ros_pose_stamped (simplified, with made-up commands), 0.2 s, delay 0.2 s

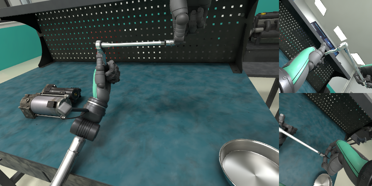R 573 61 1066, -18 3 -98, 98 10 -18, 0, tips 18 36 105, 19 56 108, 7 45 63, -10 43 56, -22 42 51. L 616 218 1015, 50 -76 42, -60 -65 -46, 0, tips 54 -100 78, 22 -40 58, 5 -39 51, -12 -38 48, -29 -43 52. Head 19 13. Camera 233 30 1155, 80 32 -51, 31 -95 -10
right_pose: {position: {x: 0.5731, y: 0.0605, z: 1.0662}, orientation: {x: -0.667, y: -0.739, z: 0.049, w: 0.078}}
right_gripper: {position: 0.0000}
right_thumb: {thumb_x: 0.0179, thumb_y: 0.0360, thumb_z: 0.1053}
right_index: {index_x: 0.0191, index_y: 0.0557, index_z: 0.1076}
right_middle: {middle_x: 0.0067, middle_y: 0.0447, middle_z: 0.0627}
right_ring: {ring_x: -0.0105, ring_y: 0.0431, ring_z: 0.0556}
right_little: {little_x: -0.0221, little_y: 0.0419, little_z: 0.0506}
left_pose: {position: {x: 0.6162, y: 0.2178, z: 1.0150}, orientation: {x: 0.393, y: -0.371, z: 0.820, w: 0.189}}
left_gripper: {position: 0.0000}
left_thumb: {thumb_x: 0.0543, thumb_y: -0.1002, thumb_z: 0.0780}
left_index: {index_x: 0.0225, index_y: -0.0405, index_z: 0.0580}
left_middle: {middle_x: 0.0055, middle_y: -0.0392, middle_z: 0.0514}
left_ring: {ring_x: -0.0121, ring_y: -0.0383, ring_z: 0.0479}
left_little: {little_x: -0.0289, little_y: -0.0426, little_z: 0.0523}
head: {pan: 0.332, tilt: 0.231}

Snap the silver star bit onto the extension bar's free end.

right_pose: {position: {x: 0.5740, y: 0.0645, z: 1.0655}, orientation: {x: -0.667, y: -0.739, z: 0.050, w: 0.079}}
right_gripper: {position: 0.0003}
right_thumb: {thumb_x: 0.0197, thumb_y: 0.0529, thumb_z: 0.0954}
right_index: {index_x: 0.0226, index_y: 0.0378, index_z: 0.0937}
right_ring: {ring_x: -0.0107, ring_y: 0.0434, ring_z: 0.0554}
right_little: {little_x: -0.0217, little_y: 0.0419, little_z: 0.0505}
left_pose: {position: {x: 0.6186, y: 0.2168, z: 1.0123}, orientation: {x: 0.396, y: -0.371, z: 0.818, w: 0.192}}
left_index: {index_x: 0.0225, index_y: -0.0431, index_z: 0.0569}
left_middle: {middle_x: 0.0047, middle_y: -0.0430, middle_z: 0.0528}
left_ring: {ring_x: -0.0128, ring_y: -0.0399, ring_z: 0.0462}
left_little: {little_x: -0.0289, little_y: -0.0435, little_z: 0.0516}
head: {pan: 0.332, tilt: 0.233}
